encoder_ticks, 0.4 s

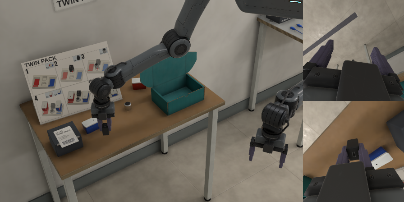R joints 7 16 46 59 -21 -74 -52, 343 -607 85, 1 -1 -100, 40 -92 2, 27. L joints -1 1 -29 94 10 -93 19, 385 73 162, 0 0 -100, 0 -100 0, 94. Torso joints 681. Base. Camera 1417 94 1203, -72 -32 -62, -37 93 -5
2133,2232,2574,2724,1814,1201,1458,27,2040,2059,1716,3115,2167,993,2261,94,681,0,0,2048

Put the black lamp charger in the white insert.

2006,2114,2675,3009,1852,1189,1486,0,2040,2059,1716,3115,2167,993,2261,94,681,0,0,2048
